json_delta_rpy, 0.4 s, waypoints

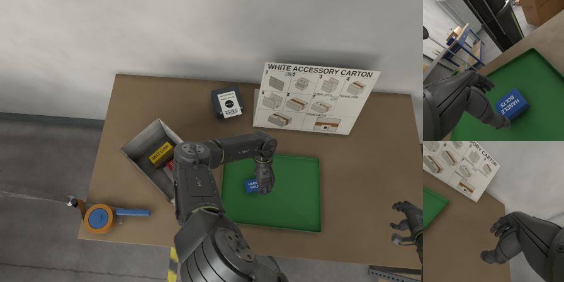R 523 -138 228, 4 1 -100, 94 34 4, 41, tips 13 12 105, 18 67 105, 3 66 105, -10 66 103, -23 68 92. L 352 246 86, 0 0 -100, 59 81 0, 68, tips 13 1 105, 17 -80 106, 3 -80 106, -11 -80 102, -23 -78 90. Base. Camera 109 259 1066, 23 22 -95, 68 -73 0

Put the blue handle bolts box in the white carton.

{"right": {"position": {"x": -0.2, "y": -0.1, "z": 0.1}, "grip": 0.52, "thumb": {"thumb_x": 0.1, "thumb_y": 0.0, "thumb_z": 0.0}, "index": {"index_x": 0.0, "index_y": -0.1, "index_z": 0.0}, "middle": {"middle_x": 0.0, "middle_y": 0.3, "middle_z": -0.5}, "ring": {"ring_x": 0.0, "ring_y": -0.1, "ring_z": 0.0}, "little": {"little_x": -0.1, "little_y": 0.0, "little_z": 0.0}}, "left": {"position": {"x": -2.6, "y": -1.4, "z": -65.9}, "grip": 0.84, "index": {"index_x": 0.0, "index_y": -0.1, "index_z": 0.0}, "middle": {"middle_x": 0.0, "middle_y": -0.1, "middle_z": 0.0}, "ring": {"ring_x": 0.0, "ring_y": -0.1, "ring_z": 0.0}, "little": {"little_x": -1.1, "little_y": -2.9, "little_z": -0.5}}}
